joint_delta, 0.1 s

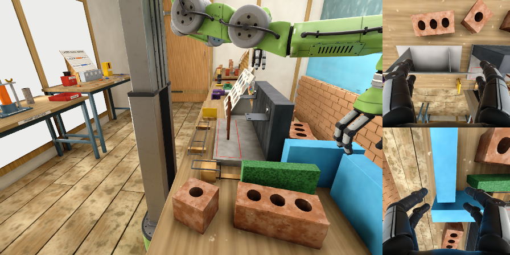R joints 19 13 50 28 145 110 -54, 565 -364 924, 1 0 -100, -100 1 -1, 72, tips 18 -44 147, 18 44 147, -18 44 147, -18 -44 147. L joints 28 -29 88 54 61 -150 123, 415 375 1050, 0 0 -100, 0 -100 0, 126, tips 18 74 147, 18 -74 147, -18 -74 147, -18 74 147. Torso joints 831. Base. Camera 206 -829 1167, -16 90 -40, 99 16 -3

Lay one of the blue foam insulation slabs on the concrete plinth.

R497513472496507476515500t500500500i500500500m500500500r500500500 L500501500500500500500500 B500500500
